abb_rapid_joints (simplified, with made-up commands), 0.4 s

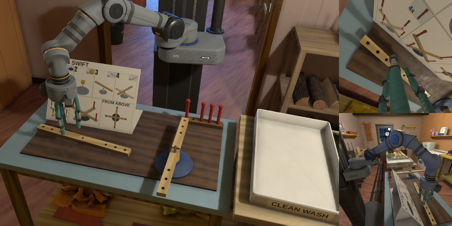R joints 25 25 58 71 -17 60 42, 495 -427 56, -1 0 -100, -95 32 1, 56. Torso joints 714. Base. Camera 1429 -83 820, -81 3 -59, 0 100 6
MoveAbsJ [25.3,25.4,58.0,70.6,-16.6,60.4,42.2], v10, fine, tool0;
g_MoveTo 55.9;
Set_torso [714.2];
Set_base [0.0,0.0,0.0];

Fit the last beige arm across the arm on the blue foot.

MoveAbsJ [25.1,25.3,62.2,69.4,-15.5,56.9,43.0], v80, fine, tool0;
